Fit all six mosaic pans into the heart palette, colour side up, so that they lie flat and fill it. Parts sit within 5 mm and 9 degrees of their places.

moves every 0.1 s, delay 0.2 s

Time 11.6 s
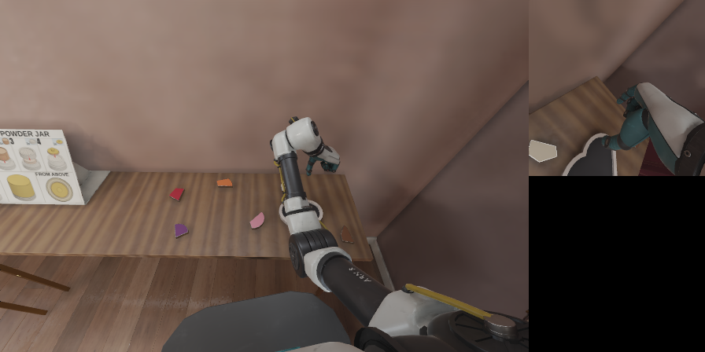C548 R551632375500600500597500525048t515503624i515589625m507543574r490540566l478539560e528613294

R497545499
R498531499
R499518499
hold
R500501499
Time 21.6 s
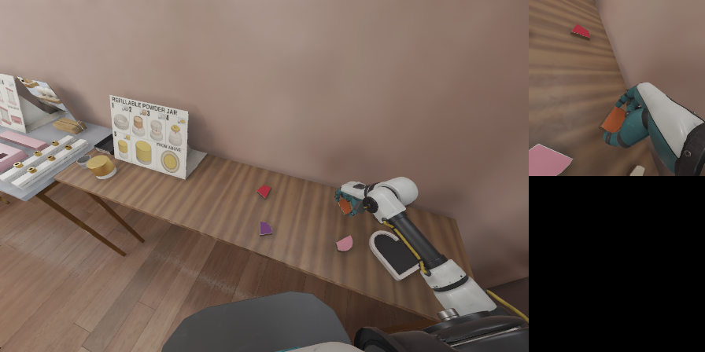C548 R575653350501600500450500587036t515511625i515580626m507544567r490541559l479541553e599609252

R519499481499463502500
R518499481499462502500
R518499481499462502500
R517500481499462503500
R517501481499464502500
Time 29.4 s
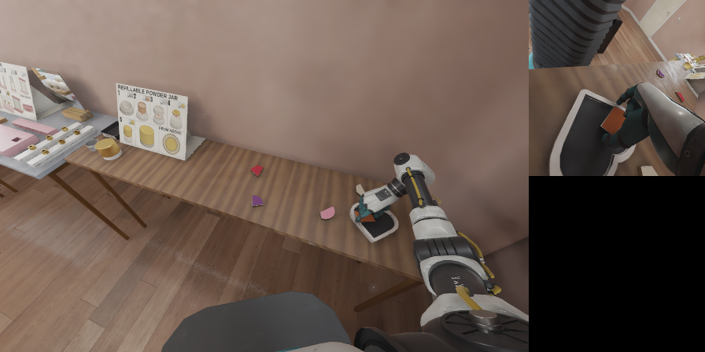C548 R597663345496600498403496475043t515507625i515587626m507543574r490540566l479539559e591602284

R499498498
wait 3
R499492498
R497485499
R486478501
R471476504500502500500
R454481507500503499500
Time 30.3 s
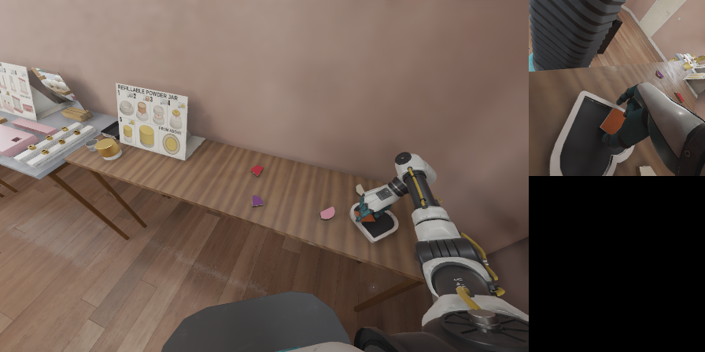C548 R597661344496600498403496475043t515507625i515587626m507543574r490540566l479539560e592602283

R443487510501504499500
R437492511501504499500
R438494511501504498500
R437496512501504498500
R437496512501504498500
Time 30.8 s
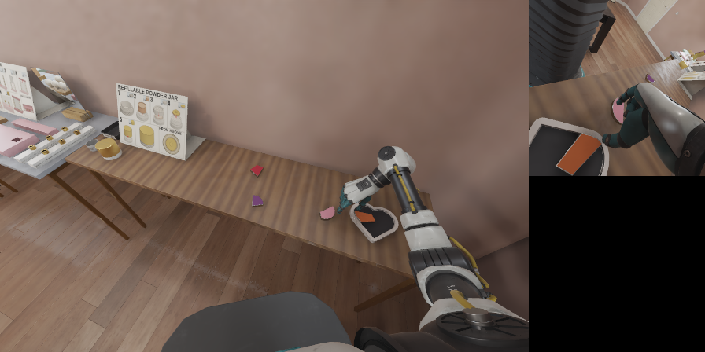C548 R576654349498600499402498480043t515507625i515587626m507543574r490540566l479539560e588608280

R436497512501504499500
R437498511500504500500
R438498511500504500500
R438498511500505500500
R437499511501505500500
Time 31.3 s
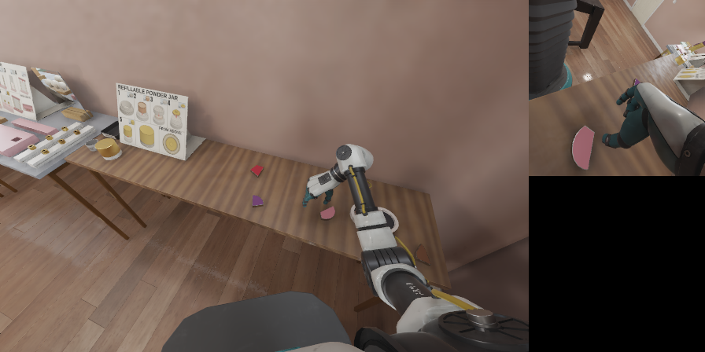C548 R545653356500600500401500487043t515507625i515587626m507543574r490540566l479539560e566617285

R438500511501504500500
R437500511501504500500
R439502511500504500500
R443504510500504500500
R452505508501503500500
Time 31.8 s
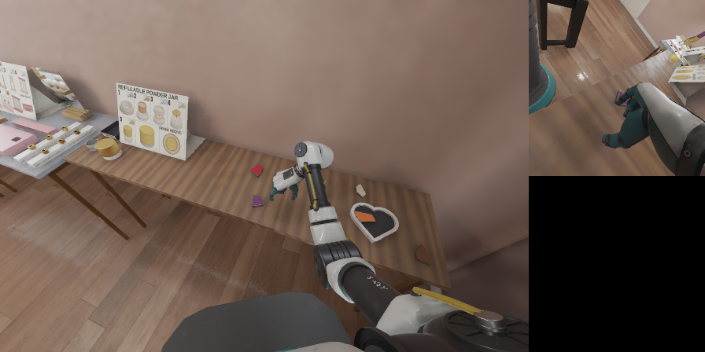C548 R515653362500600500400500494043t515507625i515587626m507543574r490540566l479539560e540618290

R467506505501502500500
R481507502
hold
R497501499
hold
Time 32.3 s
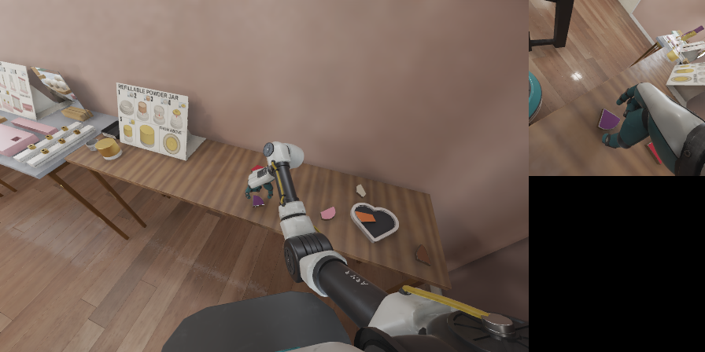C548 R496657366500600500400500499043t515507625i515587626m507543574r490540566l479539560e525614292

hold
hold
R499504500500502500500t500503500i500497500
R499510500
R500517499500502499500i500497500
R500518499
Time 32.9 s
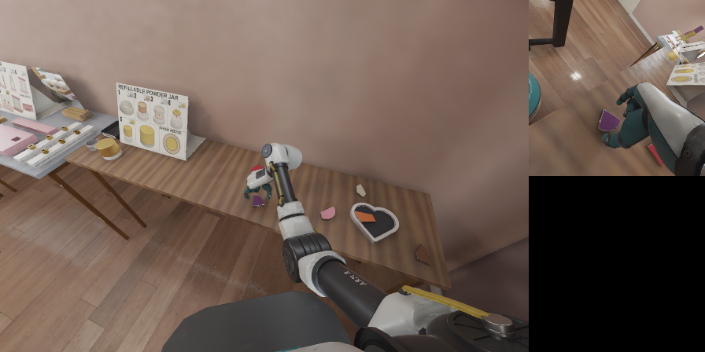C548 R495658367500600500400500499043t515507625i515586626m507543574r490540566l479539560e524614292

R499515499500501500500t500506500i501494500m500500498r500500498l500501498
R499509499t499500500i500499500m499500500r500499500l500501500
R499504499t500505500i500494500m500500499r500500499l500500499
Rt500498500i500503500m500500501r500500501l500500501
hold
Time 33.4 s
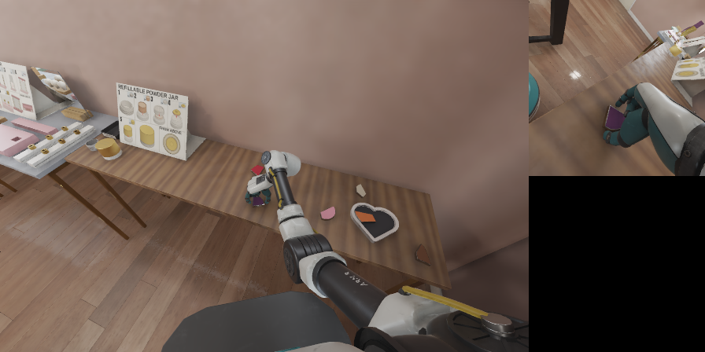C548 R495666367500600500400500502035t515512625i515580626m506543573r490540565l479539558e524614291

Rl500500501
hold
Rt500505500i500496500
Rt500505500
Ri500496500
Rt500504500i500495500
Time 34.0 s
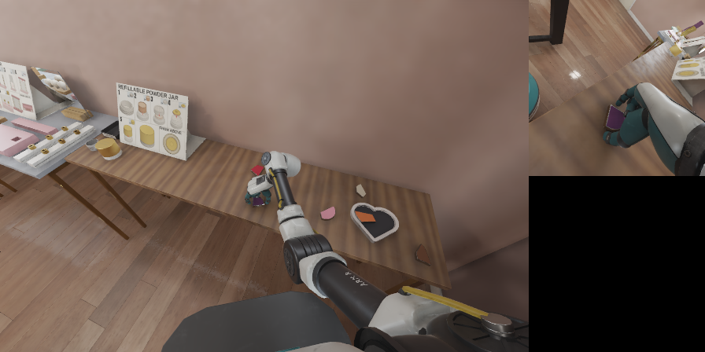C548 R495666367500600500400500502037t515511625i515583626m506543574r490540566l478539560e525614291

Rt500504500i500495500
Ri500494500
Rt500504500i500494500
Rt500503499i500496499
Rt500506499i500494499m500500498r500500497l501500498
